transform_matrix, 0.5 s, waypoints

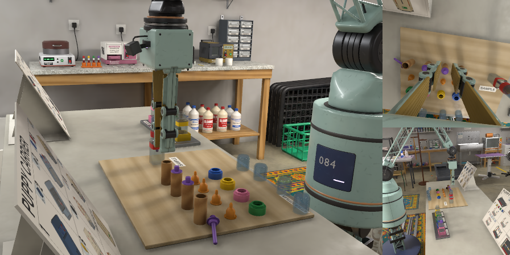R 673 -126 149, 0 0 -100, -33 -94 0, 30. Base. Camera 1223 564 418, -65 -71 -26, -74 67 3
matrix: 0.943 -0.332 -0.004 0.673 -0.332 -0.943 -0.001 -0.126 -0.004 0.002 -1.000 0.149; gripper: 0.030
base: 0.000 0.000 0.000

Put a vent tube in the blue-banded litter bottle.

matrix: 0.943 -0.333 -0.003 0.644 -0.333 -0.943 0.002 -0.116 -0.004 -0.001 -1.000 0.107
